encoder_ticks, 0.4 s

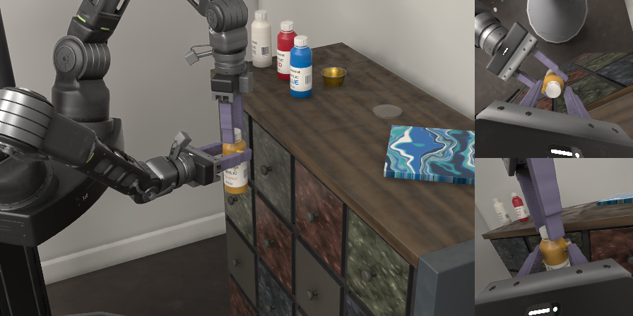R joints 37 46 37 136 -62 -41 -19, 483 64 -19, 49 86 -13, 87 -50 0, 50. L joints -14 24 13 99 -25 69 -144, 479 60 29, 0 0 -100, 4 100 0, 50. Torso joints 591. Camera 925 -1314 772, -27 83 -49, 96 28 -4
2465,2568,2465,3593,1340,1587,1831,50,1891,2320,2199,3172,1763,2835,406,50,591

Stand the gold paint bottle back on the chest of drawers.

2465,2563,2468,3594,1342,1588,1835,44,1894,2271,2208,3193,1777,2851,397,54,591
